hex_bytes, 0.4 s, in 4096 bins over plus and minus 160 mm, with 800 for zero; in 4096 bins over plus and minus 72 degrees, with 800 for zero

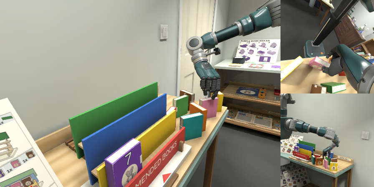R 283 245 632, 0 100 -2, 23 -2 -97, 20, tips 15 22 124, 15 71 126, 6 43 74, -10 40 66, -22 39 59. Base. Camera 373, -2 34 94, 100 5 0

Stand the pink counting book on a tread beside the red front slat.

8037E8867800800800C99800800800800800800800800800800800800800800800800800800
